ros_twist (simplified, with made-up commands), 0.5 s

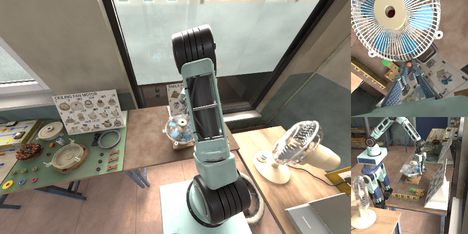R 549 -65 175, 0 0 -100, 49 87 0, 14. Base. Camera -4 121 788, 65 -12 -75, -18 -98 0

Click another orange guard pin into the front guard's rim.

twist: {linear: {x: 0.001, y: -0.002, z: 0.026}, angular: {x: 0.01, y: 0.00, z: 0.01}}
gripper: {position: 0.025}
cmd_vel: {linear: {x: 0.000, y: 0.000}, angular: {z: 0.000}}
